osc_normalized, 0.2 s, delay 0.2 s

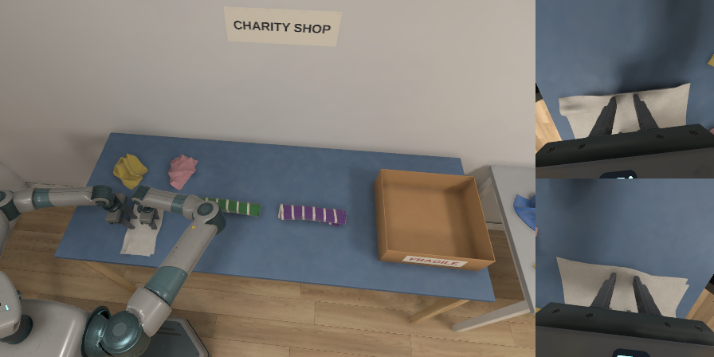R 587 -47 838, -1 12 -99, -100 -6 0, 40. L 580 58 837, 1 -12 -99, 100 7 0, 39. Base. Camera -3 -655 2245, 53 7 -85, 10 -100 -2

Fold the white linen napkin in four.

[0.002, 0.005, -0.019, 0.000, 0.000, 0.000, 0.38, 0.003, -0.001, -0.012, 0.000, 0.000, 0.000, 0.39, 0.000, 0.000, 0.000]
